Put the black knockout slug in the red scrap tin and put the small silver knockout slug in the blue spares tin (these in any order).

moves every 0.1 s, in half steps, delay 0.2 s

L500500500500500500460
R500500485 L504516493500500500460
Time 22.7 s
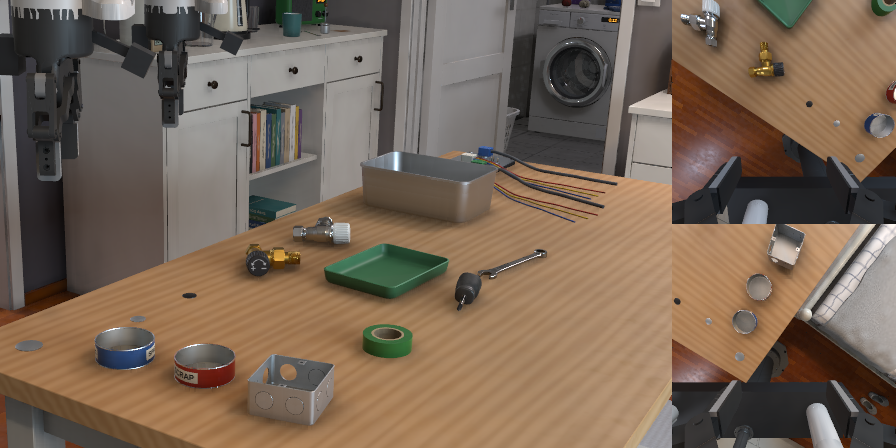C517 R431565489500600500506500400085e374473436 L444572590500600500507500400086e375478625

R502500461 L510542480500500500460
R504500441 L513566468
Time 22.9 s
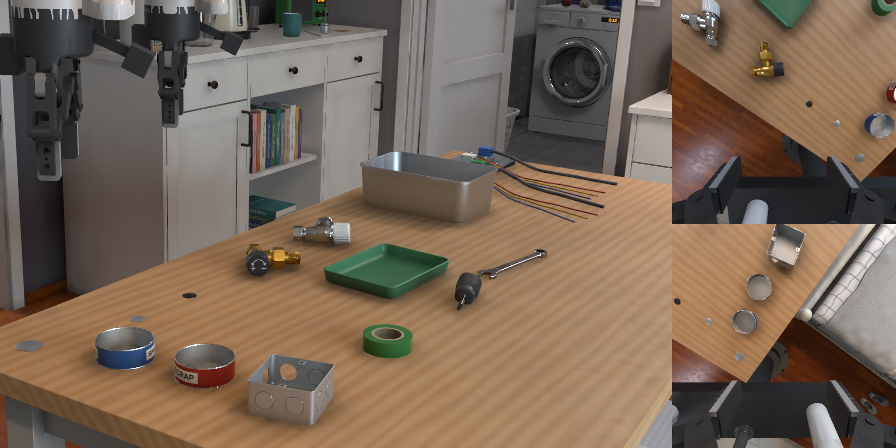C517 R431565489500600500507500400085e374473436 L444572590500600500507500400086e375478625

R504500431 L514578462
R504500431 L517584461501500498460
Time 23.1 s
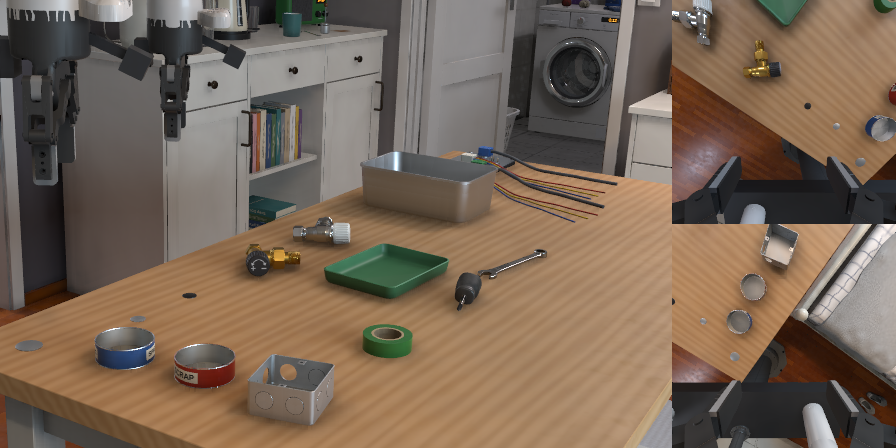C517 R431565483500600500506500400085e371473435 L445578587500600500507500400082e377479625

R506500441 L517586459501500498467
R501500465 L517584461
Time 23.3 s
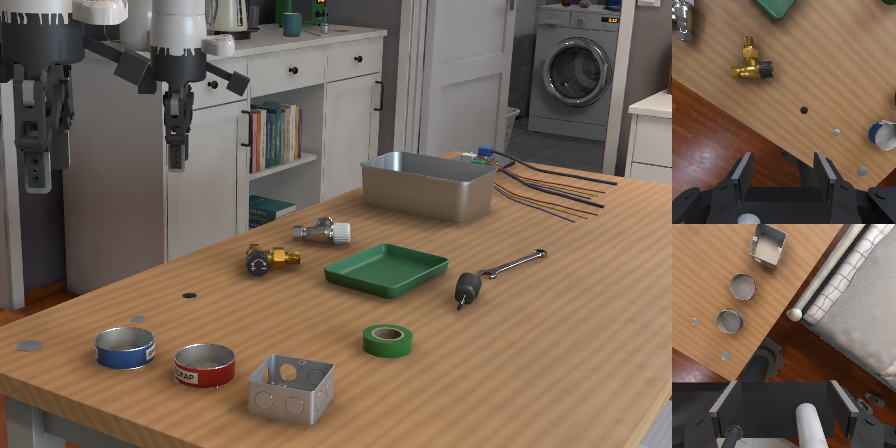C517 R431565475500600500507500400085e367472433 L447587583499600500507500400056e383482624

R500500485 L516586463
R501500498 L513586468498500499500
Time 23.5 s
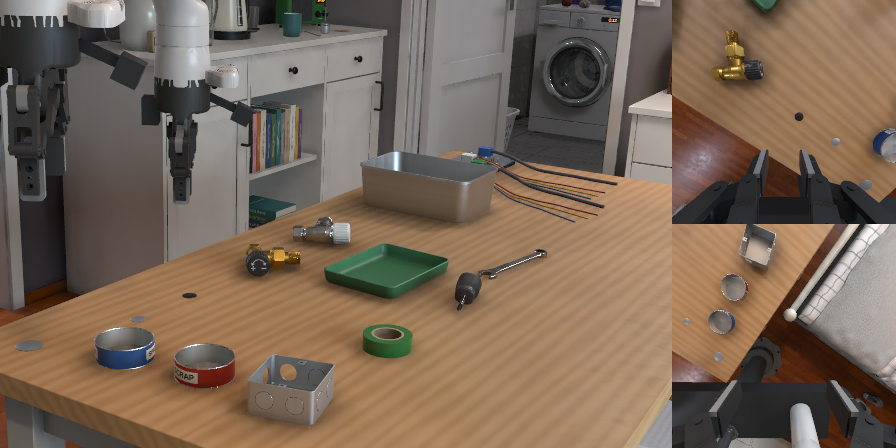C517 R432565470500600501507500400085e364472432 L449596579500600500507500400030e389485622

L509584475
L508572486
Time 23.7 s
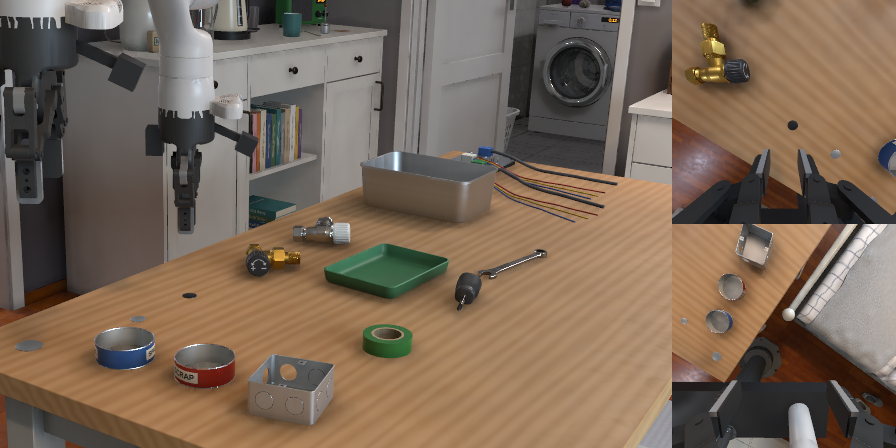C517 R432565469500600500507500400085e363471432 L451606575500600500507500400030e395489619

L505558491
L501536496
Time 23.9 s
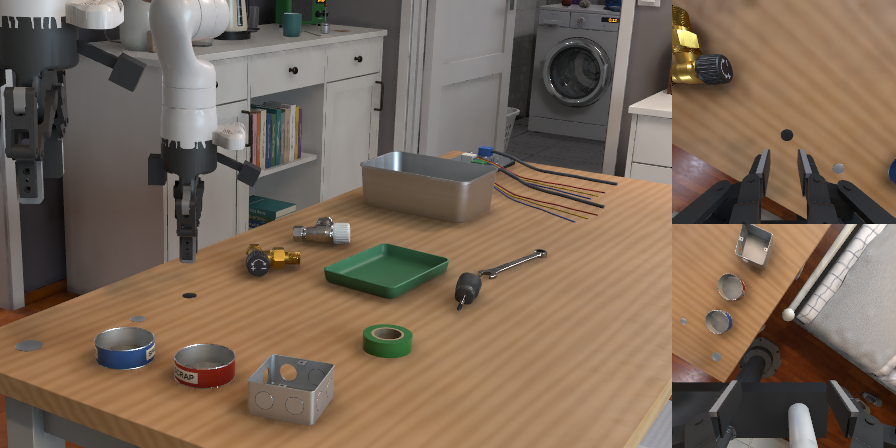C517 R432565469500600500506500400085e364471432 L452615573499600500507500400030e400493617

L501514498
hold
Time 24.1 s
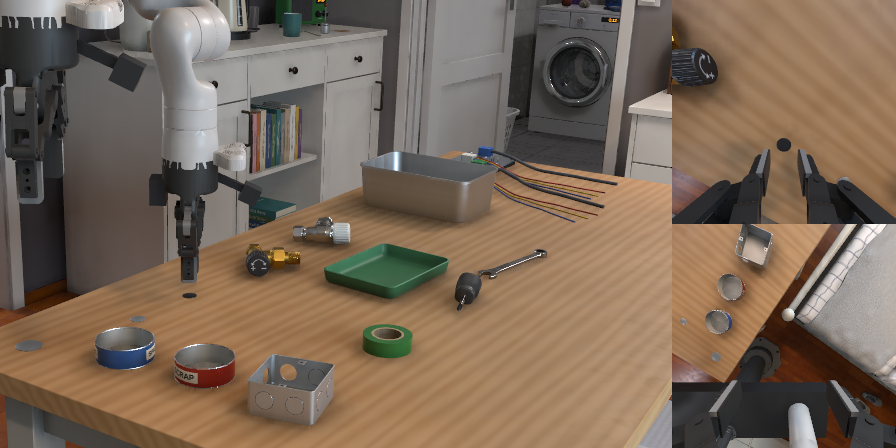C517 R432565469500600500506500400085e364471432 L452621572499600500507500400030e404496616

hold
L499502502500502500500
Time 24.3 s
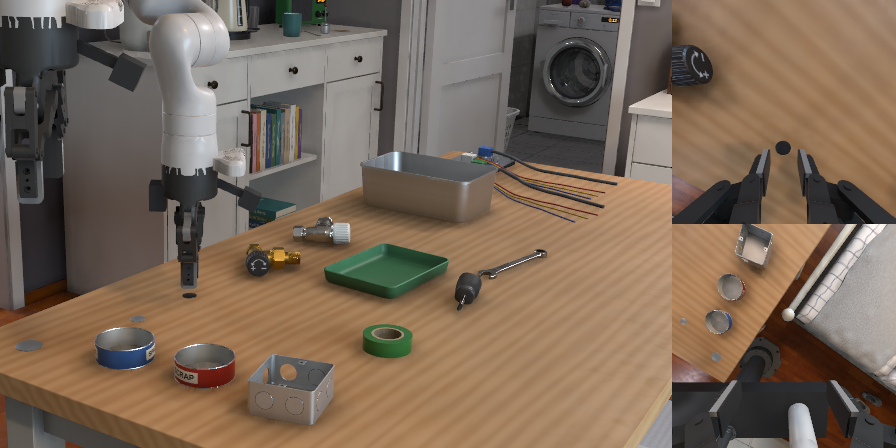C517 R432565469500600500506500400085e364471432 L452622572500600500507500400030e405497616

L499516502500512500500
L500530500500520500500
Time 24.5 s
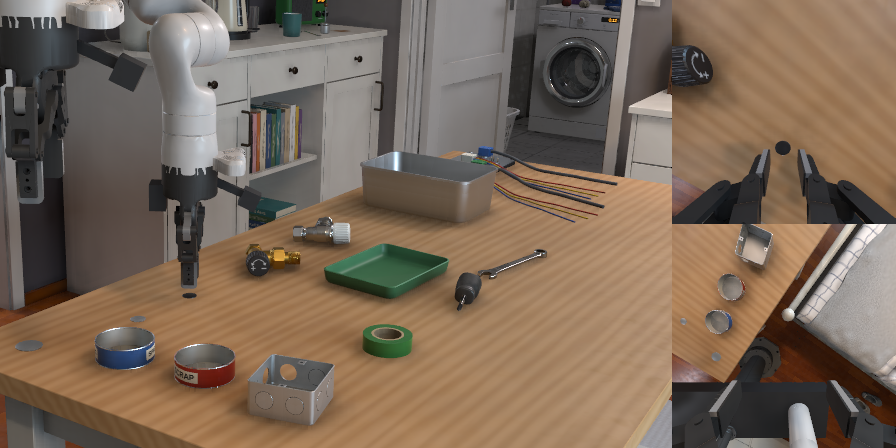C517 R432565469500600500506500400085e364471432 L452622572500600500506500400030e404497616

L500530500500514500500
L500518500
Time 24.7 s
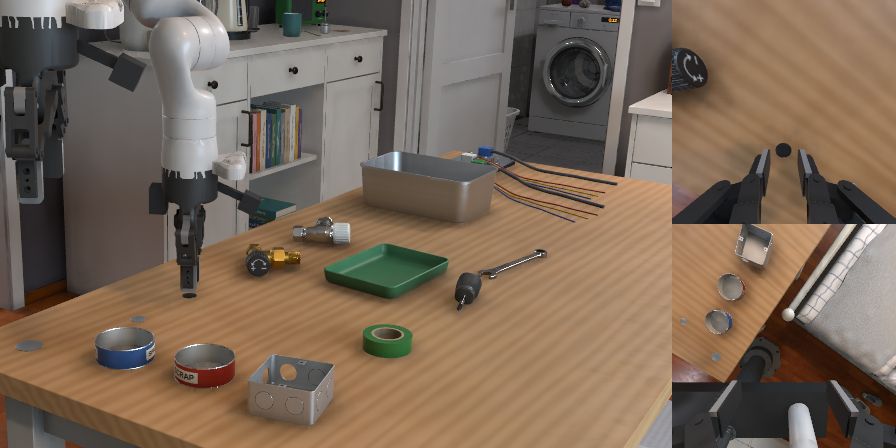C517 R432565469500600500506500400085e364471432 L452624572500600500500500400030e405498616

hold
L500508500
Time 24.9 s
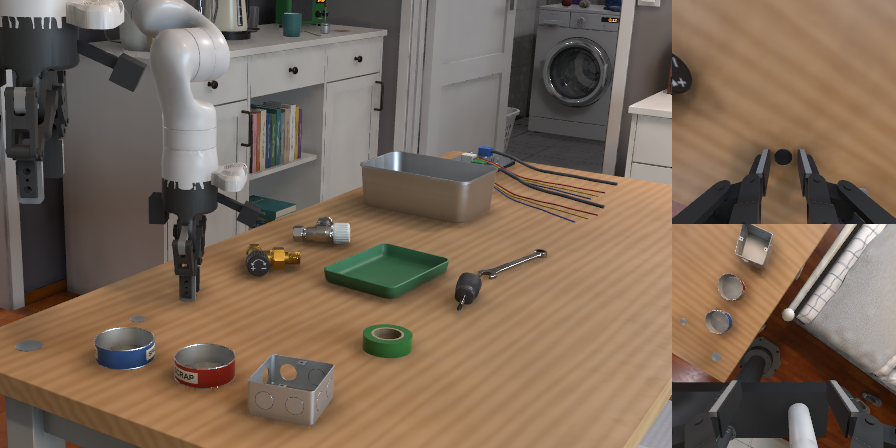C517 R432565469500600500506500400085e364471432 L452627572500600500497500400030e407500616

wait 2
L499504502500502500490
L499502502500502500490
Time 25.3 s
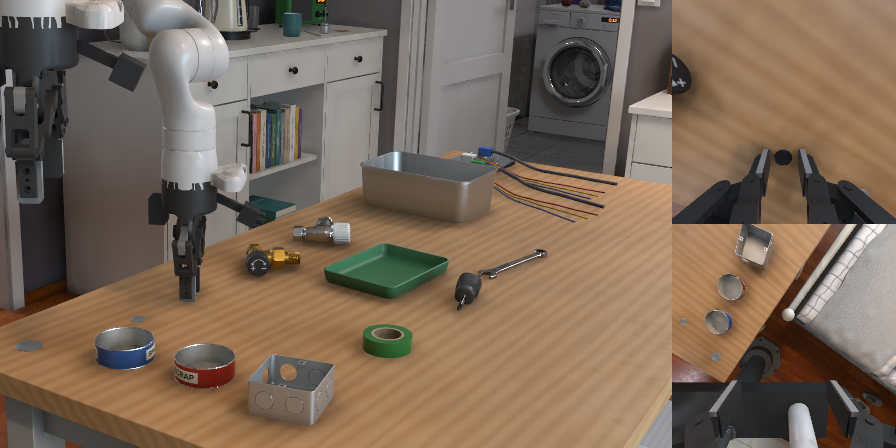C517 R432565469500600500506500400085e364471432 L452627572500600500497500400030e407500616

L501502502500500500490
hold
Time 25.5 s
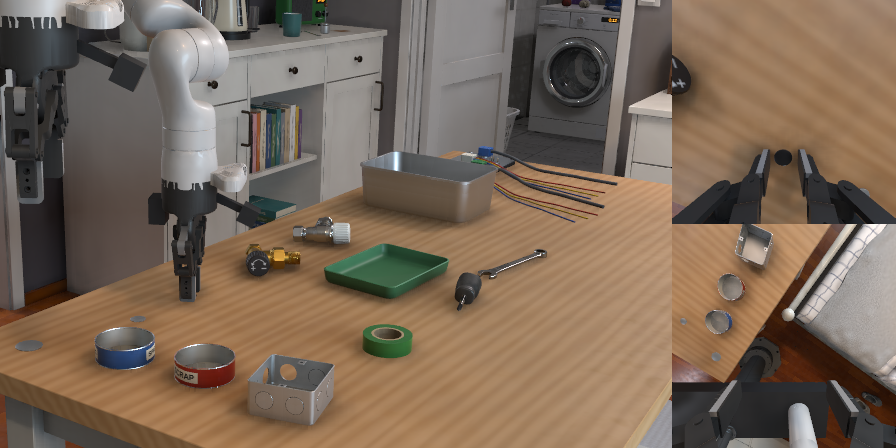C517 R432565469500600500506500400085e364471432 L452627572500600500496500400030e407500616

L500502500500498500495
hold
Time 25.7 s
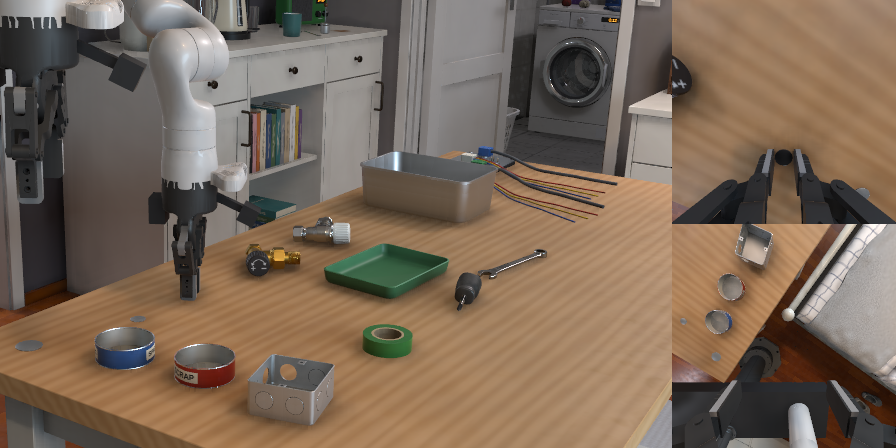C517 R432565469500600500506500400085e364471432 L452626572500600500496500400021e407500616

hold
hold
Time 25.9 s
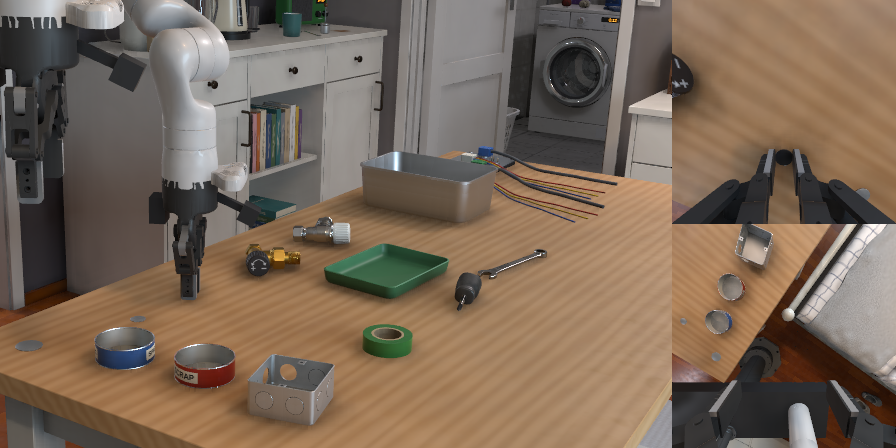C517 R432565469500600500506500400085e364471432 L452626572500600500496500400019e407500616

L501498498500500500497
L501490498
L501470498
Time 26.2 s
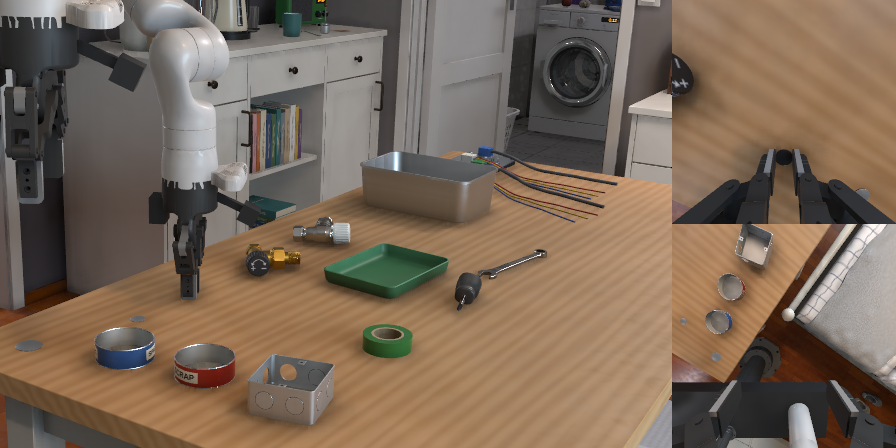C517 R432565469500600500506500400085e364471432 L452626572500600500496500400018e407500616

L501450496
L506440477
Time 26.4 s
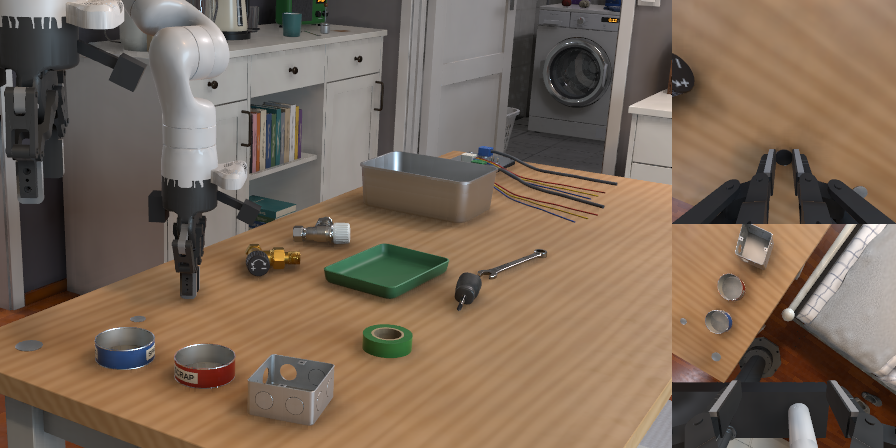C517 R432565469500600500506500400085e364471432 L452625572500600500496500400018e407499616

L510446449
L515466421
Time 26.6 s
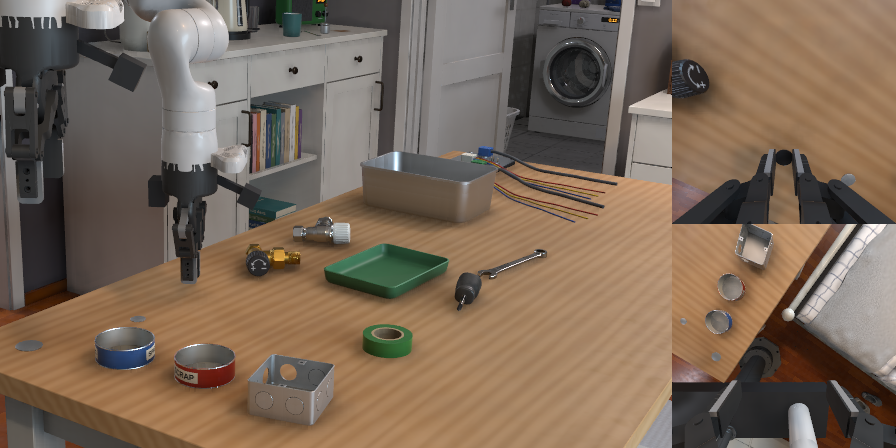C517 R432565469500600500506500400085e364471432 L452619571500600500497500400018e404497617

L517490407
L519502401
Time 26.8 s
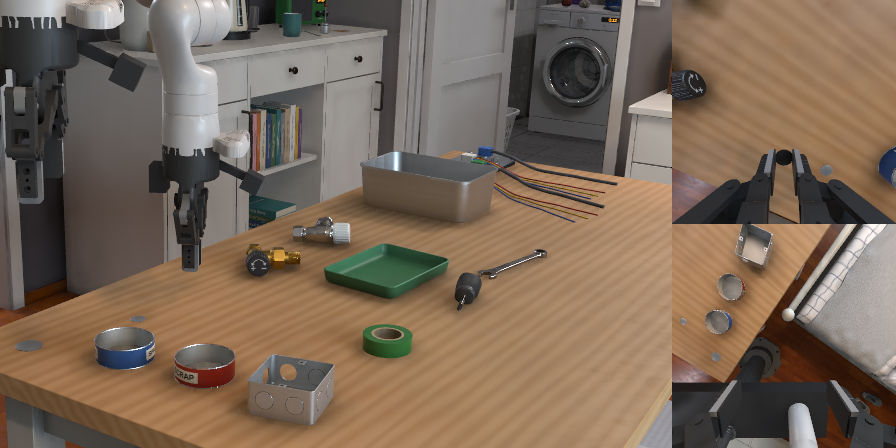C517 R432565469500600500506500400085e364471432 L454613564501600500496500400018e403496614

L519502399
L520502398
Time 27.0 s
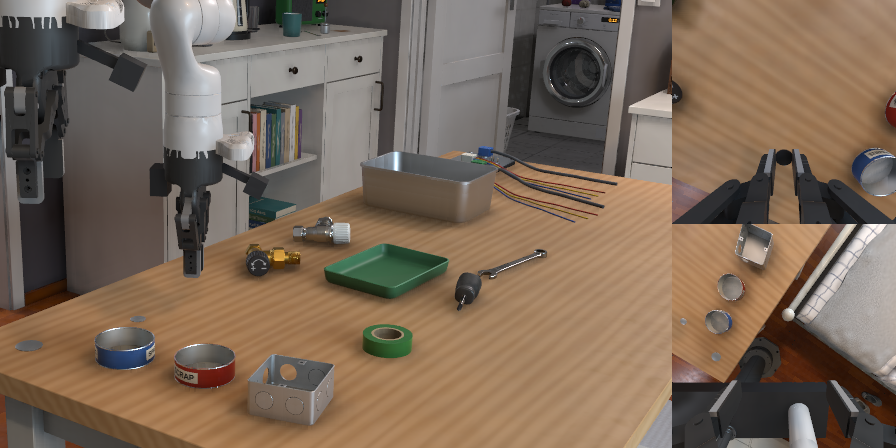C517 R432565469500600500506500400085e364471432 L456612553500600500497500400018e406499608

L519502399
L521500402
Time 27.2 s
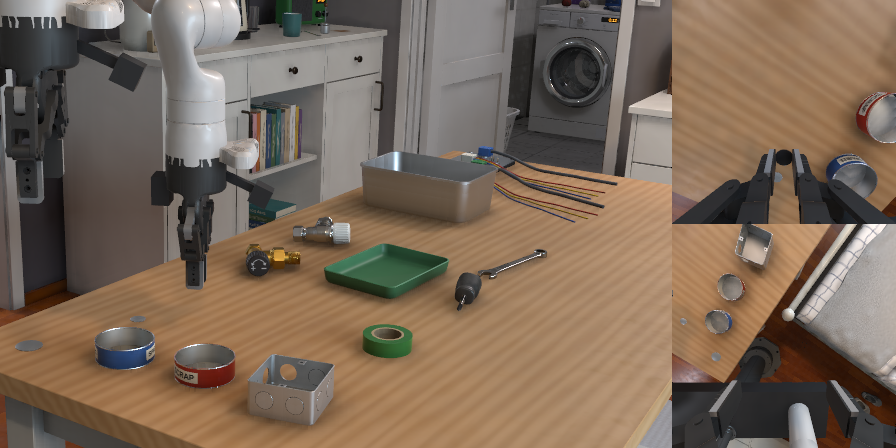C517 R432565469500600500506500400085e364471432 L458612542500600500497500400018e409503600

L521502402
L520504406
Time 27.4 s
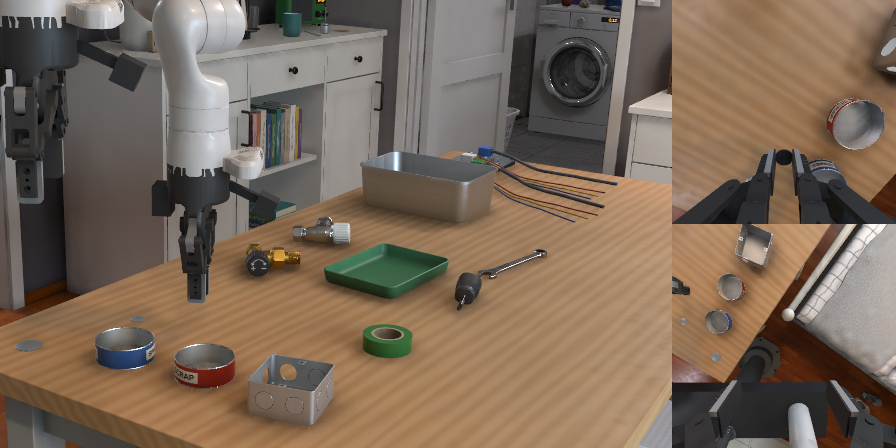C517 R432565469500600500506500400085e364471432 L460612531500600500497500400018e412508591

L517508415
L512520439
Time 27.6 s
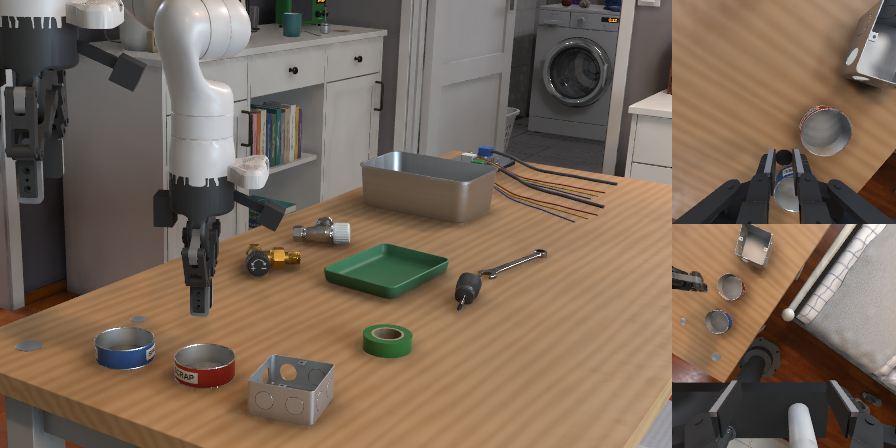C517 R432565469500600500506500400085e364471432 L462613520500600500497500400018e414514582

L508532463
L506524485
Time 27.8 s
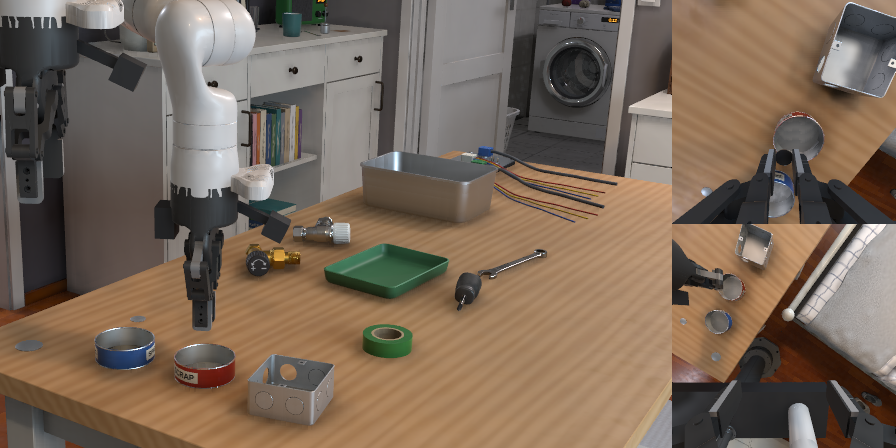C517 R432565469500600500506500400085e364471432 L464613512500600500497500400018e415521574

hold
hold
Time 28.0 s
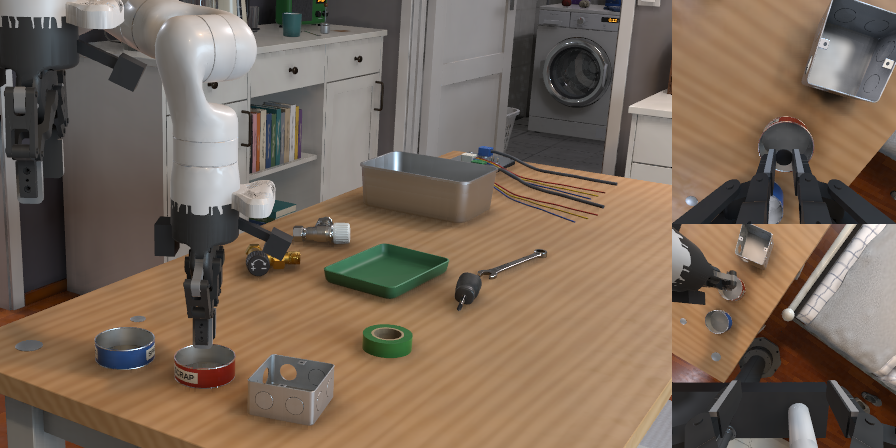C517 R432565469500600500506500400085e364471432 L465617509500600501497501400018e415525569

L498500499
hold
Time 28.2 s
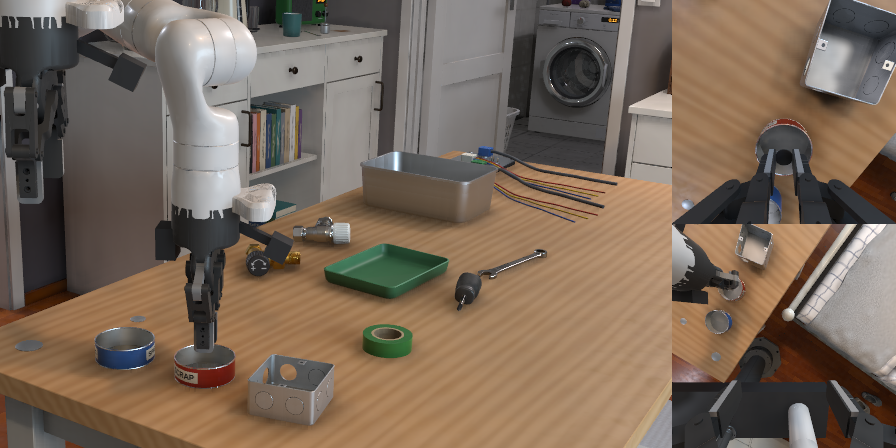C517 R432565469500600500506500400085e364471432 L465617508500600500496500400018e416526568

hold
L500522500
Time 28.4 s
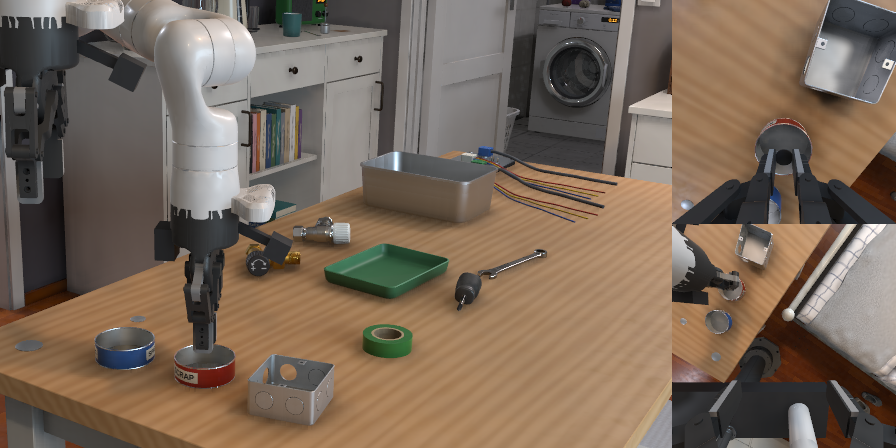C517 R432565469500600500506500400085e364471432 L465618508500600500496500400018e416526569

L500544500
L499546502
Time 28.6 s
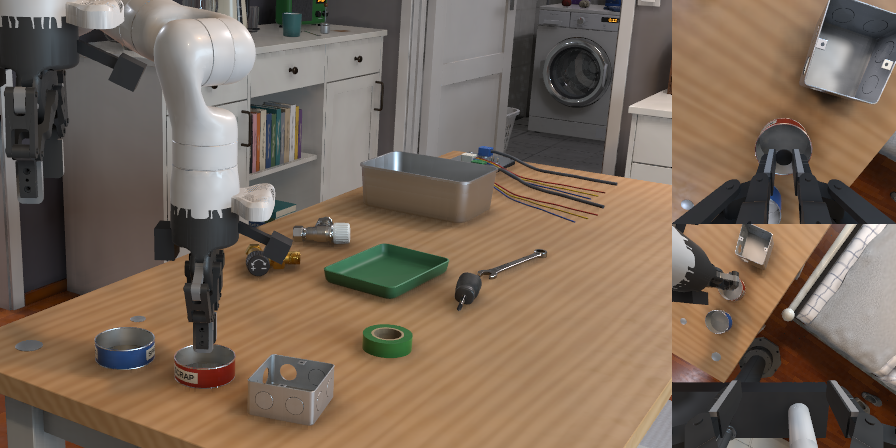C517 R432565469500600500506500400085e364471432 L465618508500600500496500400018e416526569

L502524501
hold
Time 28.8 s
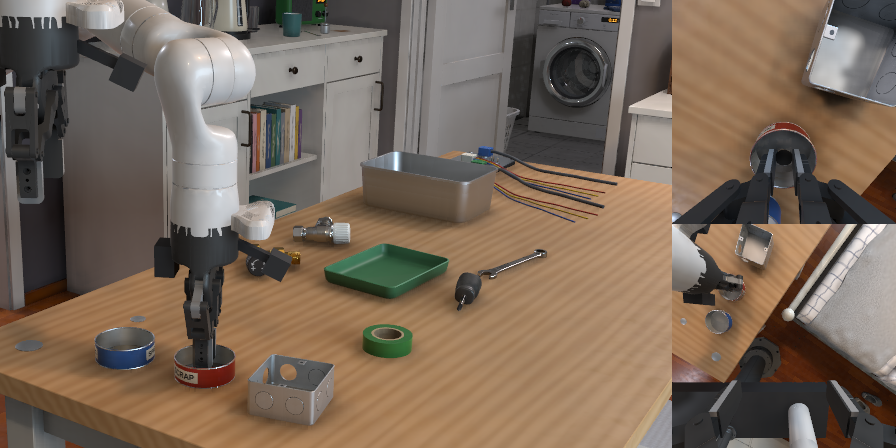C517 R432565469500600500506500400085e364471432 L464624509500600500496500400018e416527568

hold
hold
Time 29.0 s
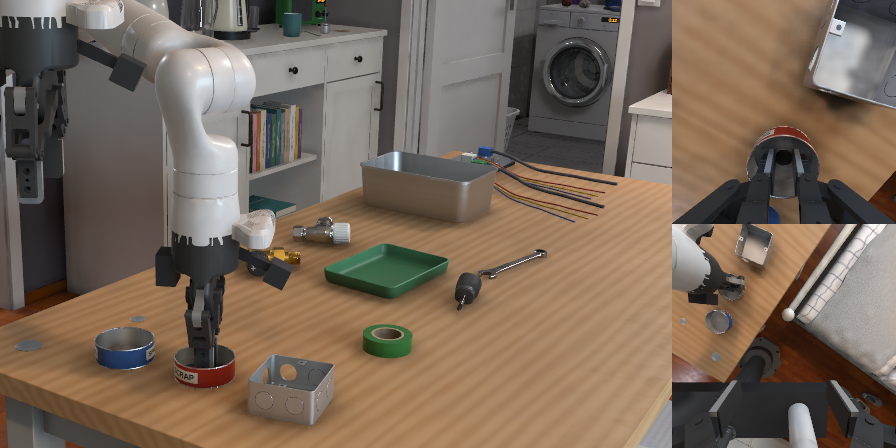C517 R432565469500600500506500400085e364471432 L465625508500600500497500400018e417528569

L500500500
L500500500500500500512
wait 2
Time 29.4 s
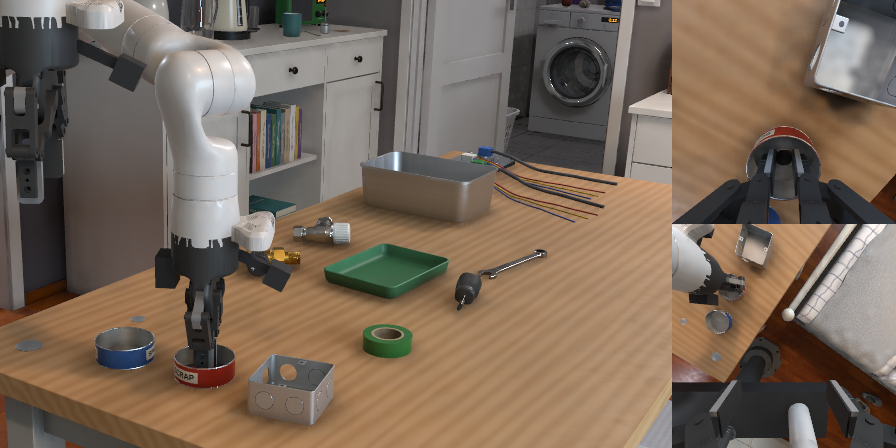C517 R432565469500600500506500400085e364471432 L465626509500600500496500400018e417528569

hold
hold
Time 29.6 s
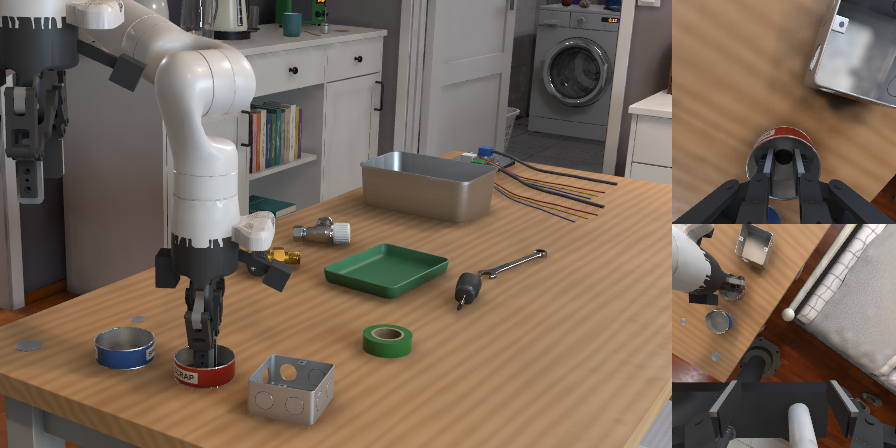C517 R432565469500600500506500400085e364471432 L465625509500600500497500400024e417528569

hold
L500496500
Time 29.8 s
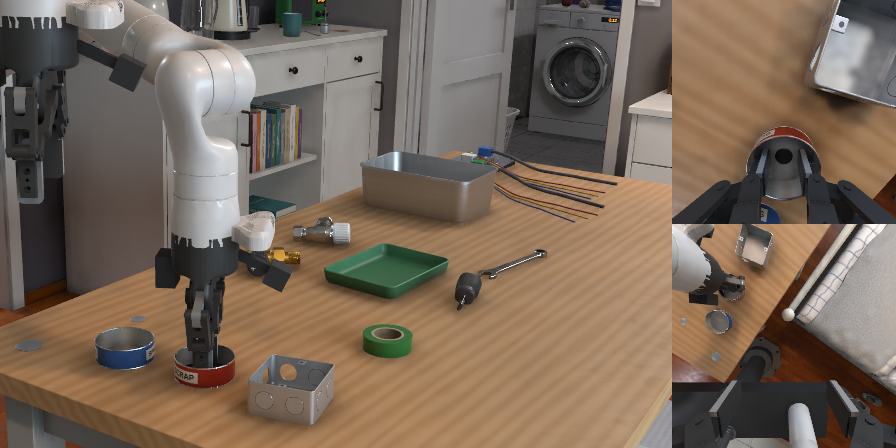C517 R432565469500600500506500400085e364471432 L465625509500600500496500400030e417528569

L500474500
L497452503500498500500
L484440521500496500500
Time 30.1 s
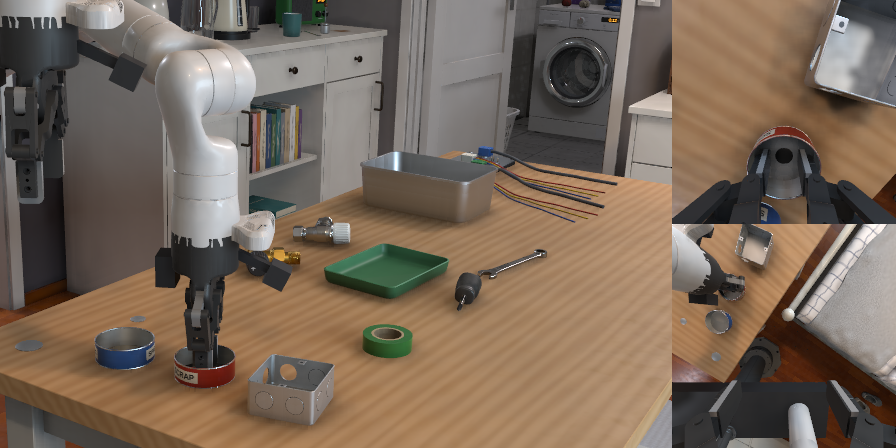C517 R432565469500600500506500400085e364471432 L465625509500600500496500400030e417528569

L471452546500496500500
L461472566500496500500
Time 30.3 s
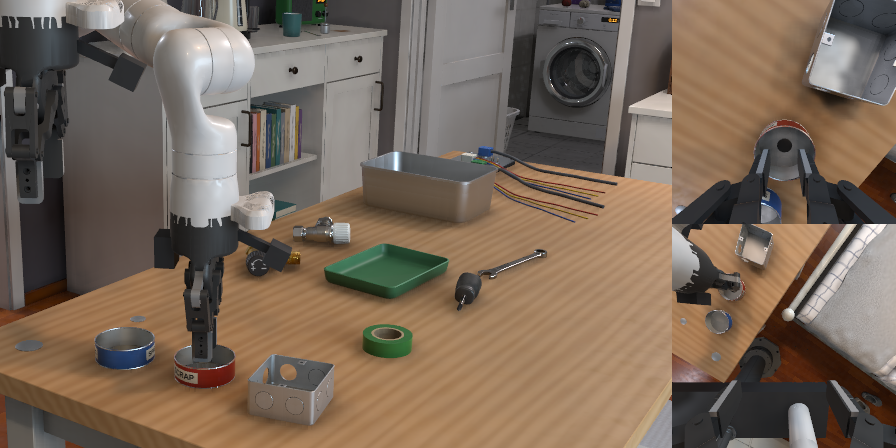C517 R432565469500600500506500400085e364471432 L464618509500600500497500400030e416526569

L456490571500496500500
L448500575499496502500
